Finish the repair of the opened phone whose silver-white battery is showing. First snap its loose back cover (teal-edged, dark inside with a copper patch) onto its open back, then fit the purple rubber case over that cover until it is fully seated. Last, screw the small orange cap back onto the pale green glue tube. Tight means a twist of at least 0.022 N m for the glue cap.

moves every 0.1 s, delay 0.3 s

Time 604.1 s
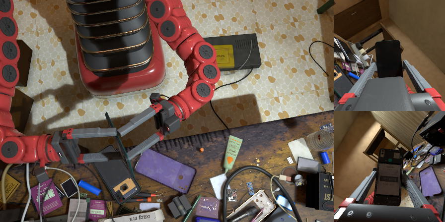C576 R476673271600493505509585448076e395675315 L477672269425472440491415552080e508687355

L500499500500501500500
L500499501500501500460
L500498501500500500460
L500498501500500500460
R500498502 L499498501500500500460
L499498501500500500490
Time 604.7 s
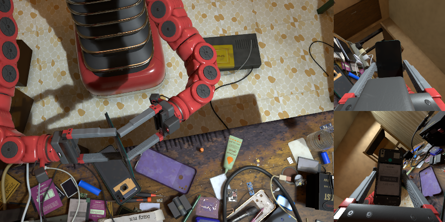C576 R476673271600493505509585448076e395675315 L477672269425472441492415551077e509687355

L500499501500500500490
L500499501500500500490
hold
hold
hold
hold
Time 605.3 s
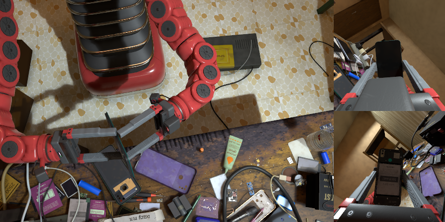C576 R476673271600493505509585448076e395675316 L477672269425472441492415551076e509687355

L499498501500500500510
hold
L499498500
R500498501500500499500 L500498500499499499500
L500498499
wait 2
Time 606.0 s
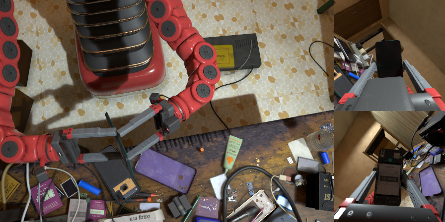C576 R476673271600493505509585448076e395675316 L477671268425472440491415551080e509687355

R500499502
hold
hold
L500498501500500500460
L500498501500500500460
L500498501500500500460
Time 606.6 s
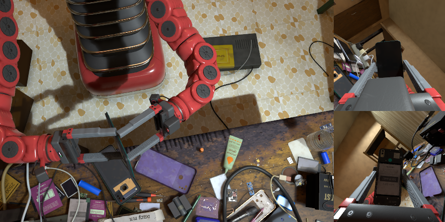C576 R476673271600492505509585448076e395675316 L477671268425472440490415552080e509686355

L500499501500500500460
L499499501500500500490
L499499501500500500490
L499499501500500500490
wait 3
L500498501
hold
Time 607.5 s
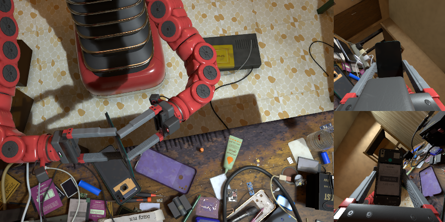C576 R476673271600492505509585448076e395675316 L477671268425472440490415552076e509686355

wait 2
R500498501500500500510
hold
R497499501
R482501501
R463504501 L499499501501500499500
R450510504503502499500 L497504498505498495500
R446517509507503498500 L494509495510495490500
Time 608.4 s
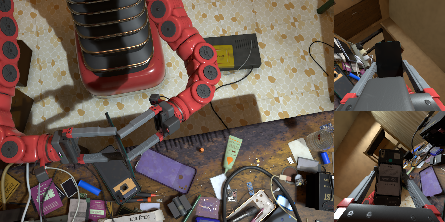C576 R475673271600492505509585448080e395675316 L477671268425472440490415552076e509686355

R450528517513505496500 L492514492513493486500
R454536525517506494500 L493516491515491484500
R457543530520508493500 L493517490516491484500
R459546531522509493500 L494517490516491484500
R465541529519508494500 L494517491516491483500
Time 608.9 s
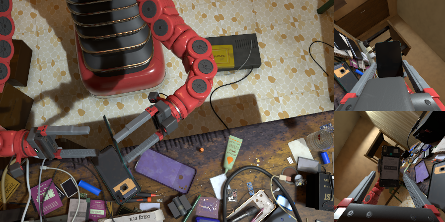C576 R456681275599489499509590457080e385684325 L475675266426490434476412540076e501685354

R473534524516506495500 L494517491516491483500
R482522516510503496500 L494517491516491483500
R490512509506502497500 L494516491516491483500
R495504504 L494516492516491483500
L495516493516491483500
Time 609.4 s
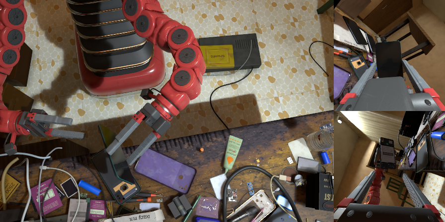C576 R443696285598484485513597479080e382699343 L473683262436521427452414517076e492680353

L495516493516491483500
L496515493516491483500
L496514493516491483500
L496515494516491483500
L496514495516491483500
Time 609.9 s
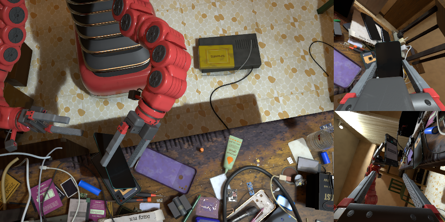C576 R441697285597482484514597481080e382700344 L471690259453551428433426492076e483674349

L497514495516491483500
L497513495516491483500
L498512495515491483500
L498513496516491483500
L498512497516491483500
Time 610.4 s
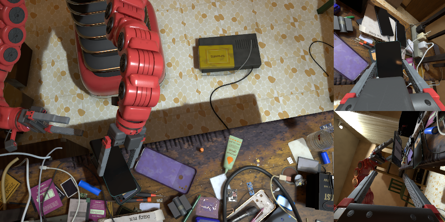C576 R441698285597483484514597481080e382700344 L470697256475574438420448469076e476668341

L498512497516491483500
L498511497515492483500
L498512497514492484500
L499512497513493485500
L500517498510494488500
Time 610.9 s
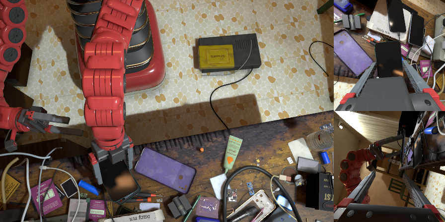C576 R441698285597483484514597481080e382700344 L468703254501589455416476451076e468660331

L500520500508496492500
L500520500
L500518501
L501512500
L501507501
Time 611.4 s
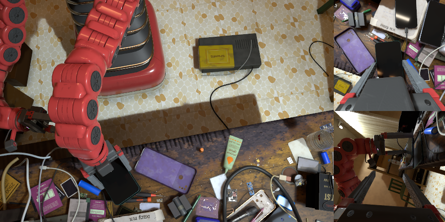C576 R441698285597483484514597481080e382700344 L468710252519593468418497443076e464653323

hold
hold
hold
hold
hold
